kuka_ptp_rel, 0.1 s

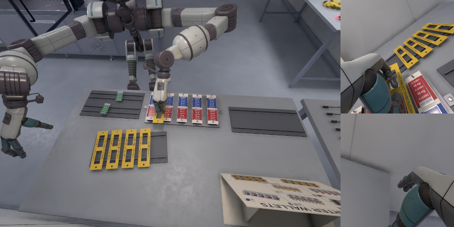R joints 131 45 -79 78 -122 87 -120, 948 -356 160, 0 0 -100, 86 -51 0, 119, tips 21 -14 152, 30 130 154, 6 130 154. L joints 148 54 -110 117 64 -60 62, 764 183 72, 6 1 -100, -99 16 -6, 4, tips 24 -39 133, 27 -72 135, 9 -54 88. Torso joints 278. Base. Camera 1284 214 761, -57 2 -82, 8 100 -3

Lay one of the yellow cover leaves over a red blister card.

L: PTP_REL {A1 -0.01, A2 0.93, A3 -0.35, A4 1.68, A5 -0.77, A6 -0.11, A7 0.90}
L: GRIP(2.1)
